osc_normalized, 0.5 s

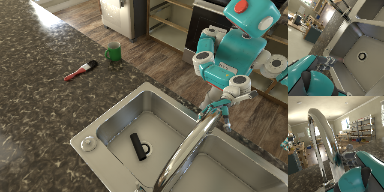R 502 115 457, 80 49 -34, 57 -80 20, 63, tips 10 -8 81, 14 70 82, 3 70 83, -8 70 80, -19 69 68. L 322 300 374, 0 0 -100, -100 0 0, 63, tips 10 8 81, 14 -69 82, 3 -70 83, -8 -70 80, -19 -69 68. Camera 811 129 869, -47 -43 -77, -68 73 1

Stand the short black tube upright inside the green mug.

[-0.119, -0.326, 0.019, -0.091, 0.090, 0.039, -0.38, 0.001, 0.080, 0.009, -0.007, -0.057, 0.011, 0.000, -0.037, 0.000, 0.000, -0.031, 0.000, 0.000, -0.025, 0.012, -0.001, -0.002, 0.001, 0.000, 0.000, 0.000, -1.00, 0.000, 0.000, 0.000, 0.000, 0.000, 0.000, 0.000, 0.000, 0.000, 0.000, 0.000, 0.000, 0.000, 0.000, 0.000]
